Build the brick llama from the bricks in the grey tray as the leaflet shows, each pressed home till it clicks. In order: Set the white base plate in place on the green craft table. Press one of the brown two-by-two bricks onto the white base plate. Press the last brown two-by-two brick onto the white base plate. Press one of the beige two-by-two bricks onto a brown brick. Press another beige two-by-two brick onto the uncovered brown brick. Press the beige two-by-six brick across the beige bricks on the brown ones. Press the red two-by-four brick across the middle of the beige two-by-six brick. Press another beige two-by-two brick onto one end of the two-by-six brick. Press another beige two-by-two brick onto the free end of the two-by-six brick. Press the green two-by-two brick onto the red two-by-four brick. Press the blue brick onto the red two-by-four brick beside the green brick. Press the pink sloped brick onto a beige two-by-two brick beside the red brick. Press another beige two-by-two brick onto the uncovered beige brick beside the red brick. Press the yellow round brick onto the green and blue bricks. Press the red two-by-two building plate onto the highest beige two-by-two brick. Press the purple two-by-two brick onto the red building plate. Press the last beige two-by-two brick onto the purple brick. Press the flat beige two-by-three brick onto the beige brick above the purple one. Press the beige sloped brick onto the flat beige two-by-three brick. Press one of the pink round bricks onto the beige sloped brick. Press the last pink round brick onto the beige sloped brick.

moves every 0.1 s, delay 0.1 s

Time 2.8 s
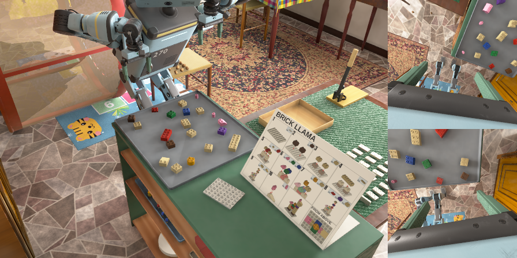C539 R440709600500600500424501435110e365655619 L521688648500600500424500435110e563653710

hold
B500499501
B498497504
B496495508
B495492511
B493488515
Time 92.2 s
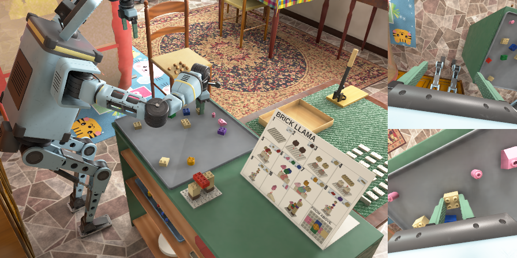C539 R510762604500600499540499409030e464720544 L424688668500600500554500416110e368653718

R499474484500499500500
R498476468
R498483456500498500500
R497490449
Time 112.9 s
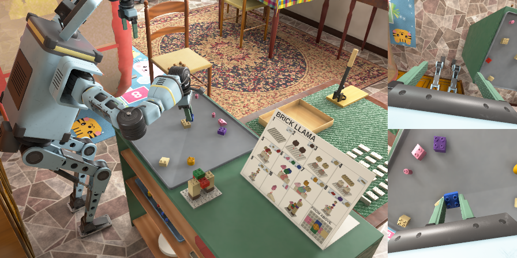C539 R499744562519598497483500401030e443702503 L424688668500600500554500416110e368653718

R508491448499513500500
R508492447500513500500
R508491447500513500500
R508491448500514500500
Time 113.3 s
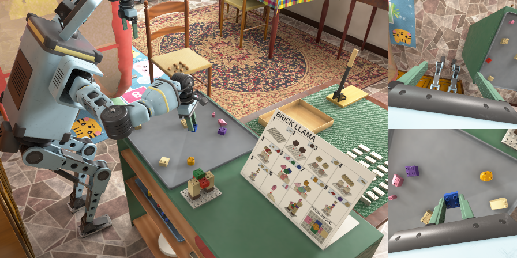C539 R503740539518598493463500407030e433694495 L424688668500600500554500416110e368653718

R508491448500514500500e484491490
R508491448500513500500e486494492
R508491448499513500500
R508492447499514500500
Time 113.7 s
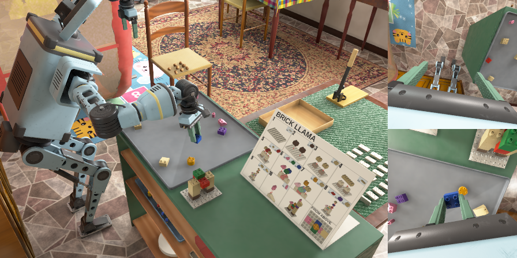C539 R506736515516598489445500416030e426690491 L424688668500600500554500416110e368652718

R508492447500514500500
R508492448500513500500
R508493448499513500500
R508494448499514500500
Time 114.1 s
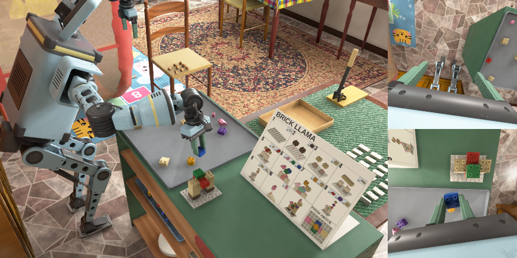C539 R508733495513598487431500428030e425689491 L424688668500600500554500416110e368652718

R509497448500514500500
R508505454500512500500
R506513463499510499500
R504516478
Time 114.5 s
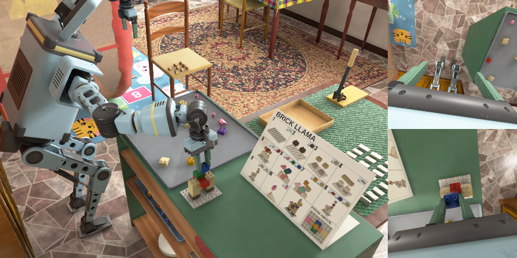C539 R512734472510598484417500444030e431692494 L424688667500600500554500416110e368652718

R502516491499501500500
R500511498
hold
hold
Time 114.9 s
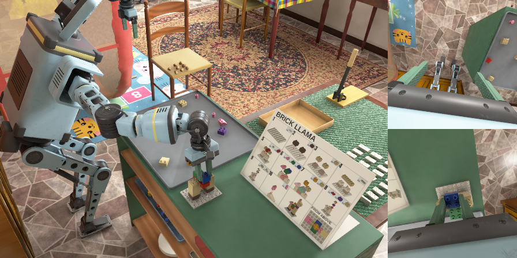C539 R512739469510598483417499445030e431692494 L424688668500600500554500416110e368652718

hold
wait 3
R500502503
R499505505
R498505503
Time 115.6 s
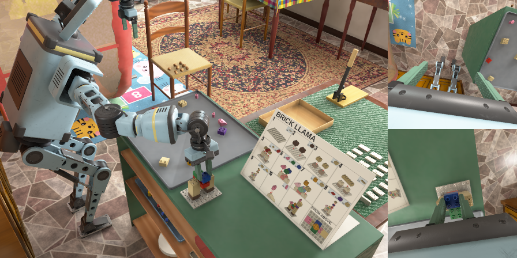C539 R512740470510598483417499445030e430692493 L424688668500600500554500416110e368652718

R499504501
R500503500
R500505500
R501510500
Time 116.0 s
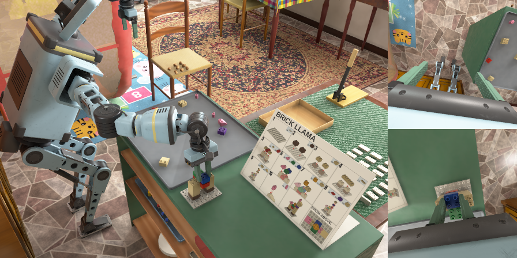C539 R511741471511598483417499445030e430692493 L424688668500600500554500416110e368652718

R501516499
R501517499
hold
R501518500
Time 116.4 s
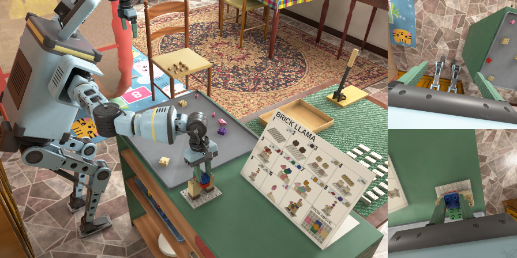C539 R511741470511598483416500445030e430692493 L423688668500600499554499416110e368652718

hold
R501516500
R501506500
R500497500
R500494500501500500500
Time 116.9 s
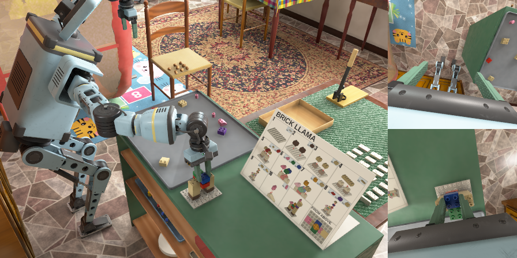C539 R511741471510598483416499445030e430692493 L424688668500600500554500416110e368653718

hold
hold
hold
hold
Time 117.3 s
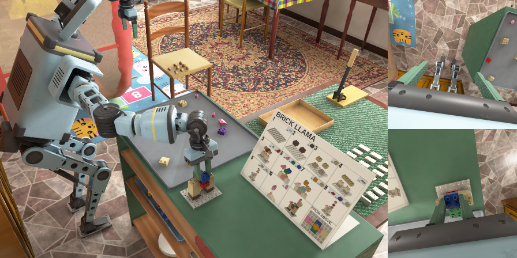C539 R511740471511598484416500445030e430692493 L424688668500600500554500416110e368652718

hold
hold
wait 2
R500502500
R499503500
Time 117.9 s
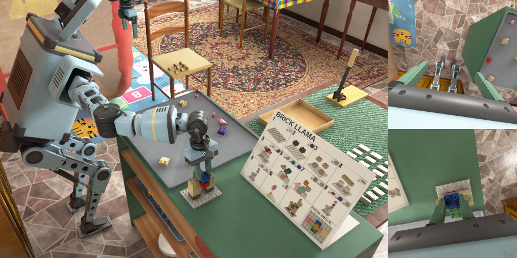C539 R511740471510598484417500445030e430692493 L424688668500600500554500416110e368652718

R499503500499499500500
R500503500
R500503500500500500500
R500504500
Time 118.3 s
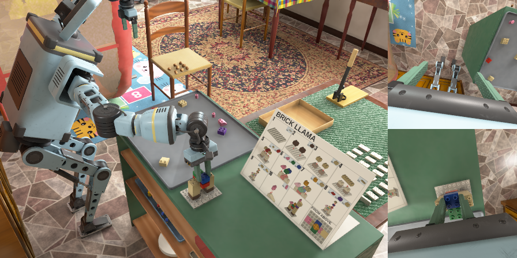C539 R511741471511598483417499444030e429691493 L424688668500600500554500416110e368652718

R501509499
R501515499
R501514499
hold
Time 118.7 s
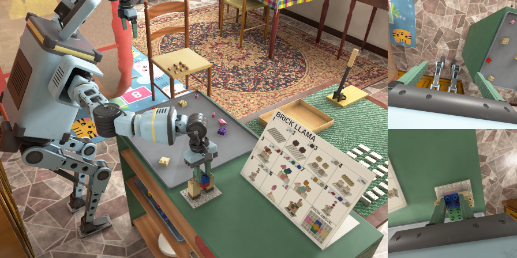C539 R511742470511598483417500445030e430691493 L423688668500600500554500416110e368652718

hold
R501507500
R500501500500500501513
R500500500
R500499500
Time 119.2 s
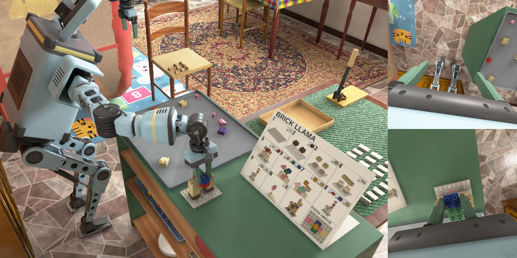C539 R511742470510598483417499445042e429691493 L424688667500600500554500416110e368653718

hold
R500497500
R500490500
R501481504500498500500
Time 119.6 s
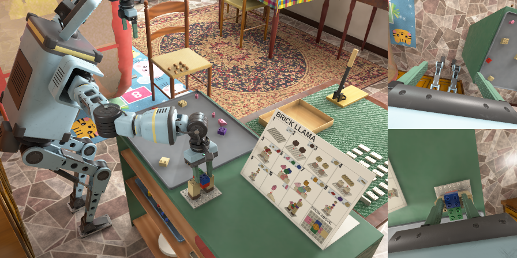C539 R511740470510598483417499445043e430691493 L424688667500600500554500416110e368652718

R504480519500492500500
R507485535500486500500
R509494545500483500500
R511502549500482500500
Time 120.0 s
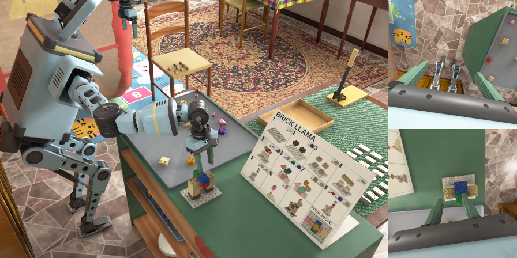C539 R513734481513598485426499433043e430691493 L424688668500600500554500416110e368652718

R511506550500482500500
R510507550500482500500
R510509551500481500500
R511510551501481500500
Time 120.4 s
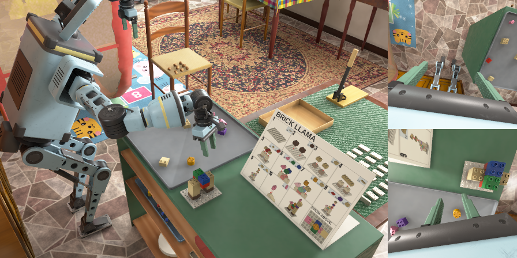C539 R518736503516598488447499415043e434694496 L424688668500600500554500416110e368652718

R511510550501482500500
R510509550500482500500
R510509551500481500500
R510509551500481500500e520513520
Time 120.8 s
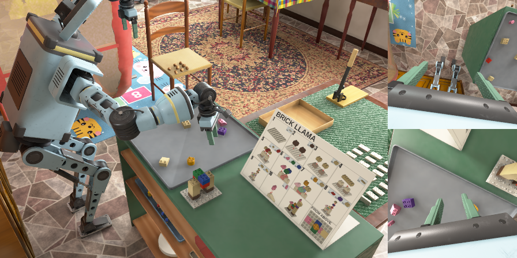C539 R524741528519598495477499403043e443703503 L424688668500600500554500416110e368652718

R510509549500482500500
R510509550500482500500
R510510550500482500500
R510510550501482500500
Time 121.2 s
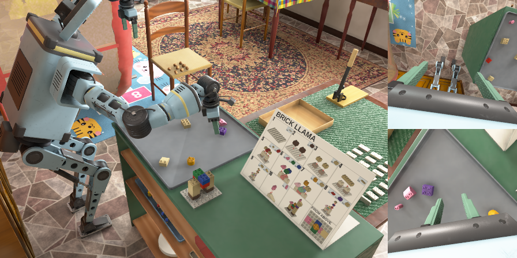C539 R528745548519598499501499400043e450707511 L424688667500600500554500416110e368652718

R510510550501482500500
R510510550500482500500
R509510547500482500500
R508511541500484500500
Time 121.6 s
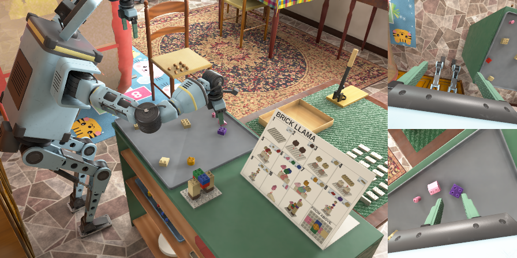C539 R533750572518598505532499405043e460713528 L424688668500600500554500416110e368652718

R505512529500489500500
R503513516500494500500
R502508506
R500503502
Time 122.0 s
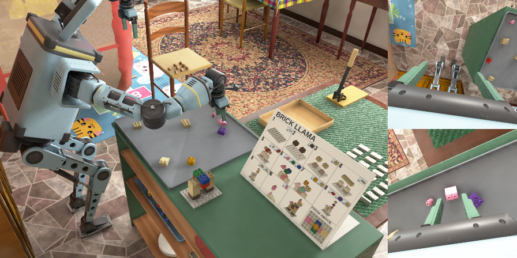C539 R535754581517598507543499410043e462715535 L424688668500600500554500416110e368652718

hold
R500500500
R500501499
R500507499500499499500
R500513499
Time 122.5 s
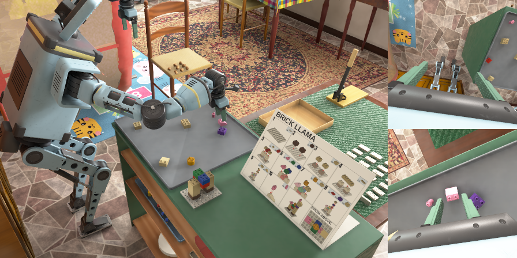C539 R535754581517598507542499409043e462715535 L424688668500600500554500416110e368652718

R500515500
R500513500e499501498
R500510500
R500505500
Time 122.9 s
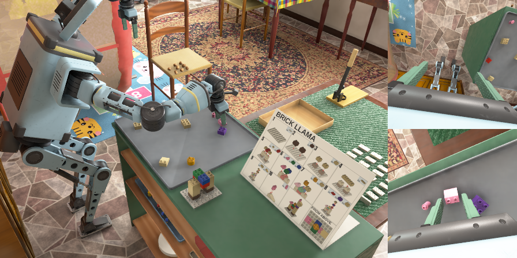C539 R535761581518598507543499410043e462717534 L424688668500600500554500416110e368652718

hold
hold
R500500500500500500460
R500500499500500500460
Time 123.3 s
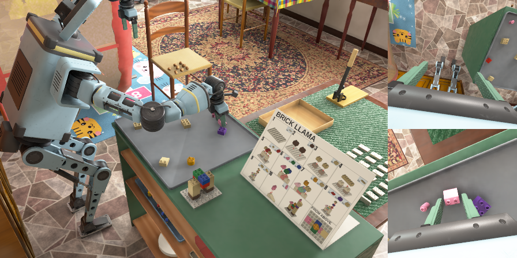C539 R535762581518598507543499410043e461717534 L424688668500600500554500416110e368652718

R500500499500500500460
R500500500500500500469
hold
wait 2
R500490500
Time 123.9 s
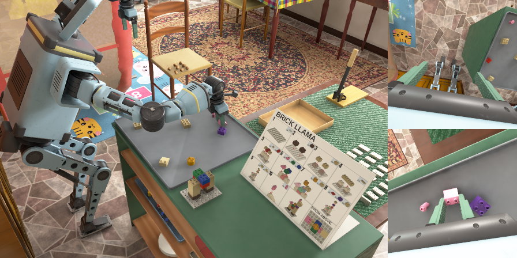C539 R535762581518598507543499410030e461717534 L424688668500600500554500416110e368652718

R500479498
R498472488500499500500
R496471476
R494477463500498500500
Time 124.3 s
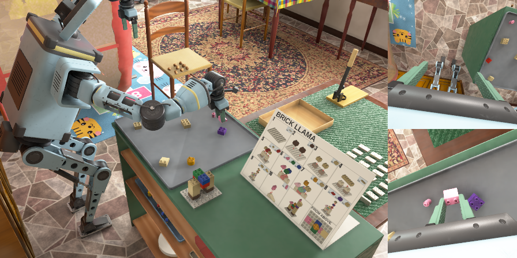C539 R534753577518598507544499410030e461713530 L424688668500600500554500416110e368652718

R492484454
R492488450500498501500
R492490450500498501500
R492491450500498500500
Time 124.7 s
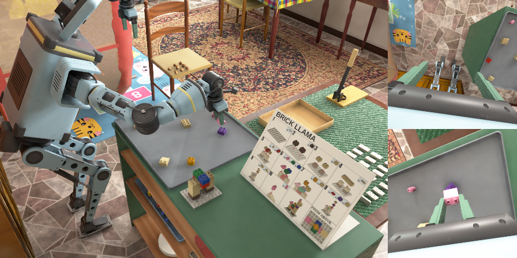C539 R531746560517598508546499411030e456710520 L424688667500600500554500416110e368652718

R492490450500498500500
R492490450500498500500
R492490450500498500500
R492490450500498500500
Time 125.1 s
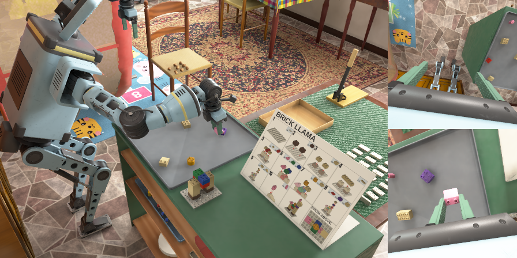C539 R527741535517598509549499413030e445703505 L424688668500600500554500416110e368652718

R492490450500498500500
R493490450499498500500
R493490451499498500500
R492490451500498500500
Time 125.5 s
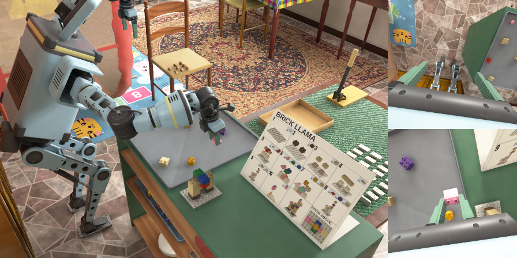C539 R523737513517598509552499415030e438698499 L424688668500600500554500416110e368652718

R492491450500498500500
R492491450
R492492451499499500500
R494501459499498500500
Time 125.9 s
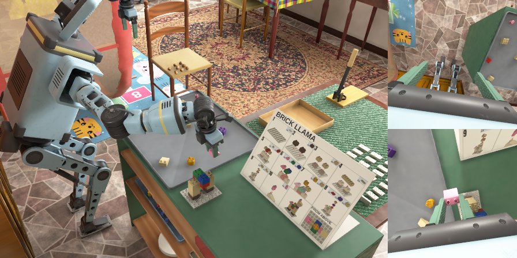C539 R520733494516598510554499416030e436695497 L424688668500600500554500416110e368652718

R496511470
R498517483
R499517494500500500500
R500510500
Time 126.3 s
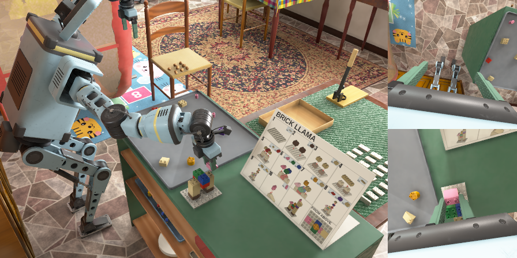C539 R517737479516598509555499417030e435695497 L424688668500600500554500416110e368652718

R500503501
hold
hold
hold
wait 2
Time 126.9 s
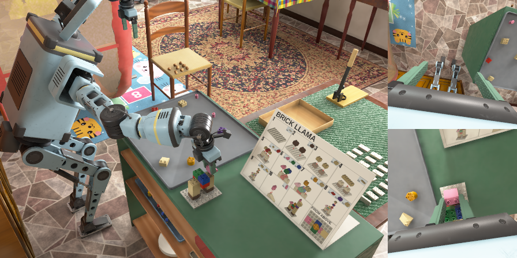C539 R517739480516598510555499417030e435695496 L424688668500600500554500416110e368652718

R500503500
R501506500
R501505499
R500504500500499501500
R500504500
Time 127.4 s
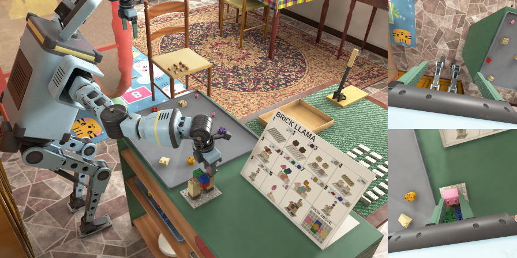C539 R517741479516598510555499417030e435695496 L424688668500600500554500416110e368652718

R500505500500500500500
R500510501
R501515501
R501514501
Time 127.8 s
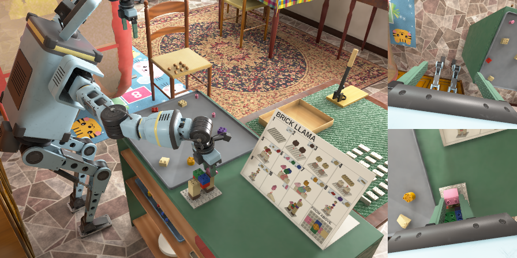C539 R517742480517598510556499417030e435695496 L424688668500600500554500416110e368652718

hold
hold
hold
R501507500
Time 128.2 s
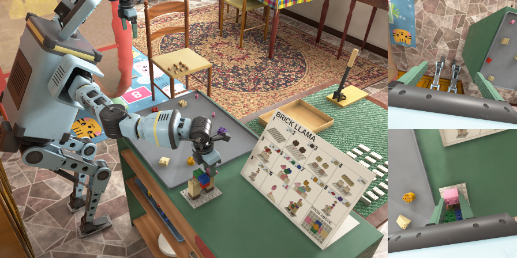C539 R517742480517598510556499417030e435695496 L423688668500600500554500416110e368652718

R500501500500500502513
R500500500
R500499500
hold
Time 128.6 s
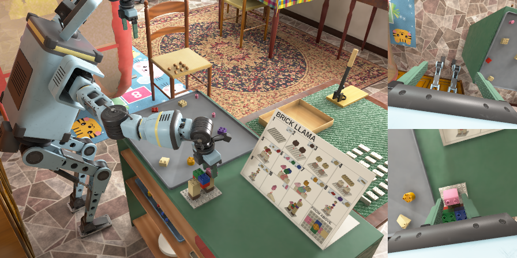C539 R517742479516598510555499417043e435696496 L424688667500600500554500416110e368652718

R500497500
R500490500
R499482503
R497480516499505500500
